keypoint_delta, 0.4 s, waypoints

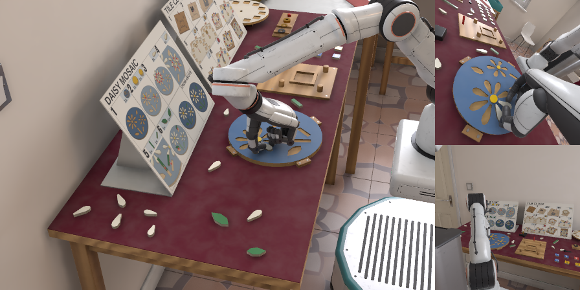R 110 958 1227, -3 100 -1, 87 3 50, 2, tips 24 48 155, 26 81 157, 9 62 97, -14 58 87, -30 57 78. Base. Camera 969, -2 61 79, 100 3 0

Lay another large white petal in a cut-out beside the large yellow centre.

R499497500497499498505499502t500497500i500502500m500500500r500500500l500500500
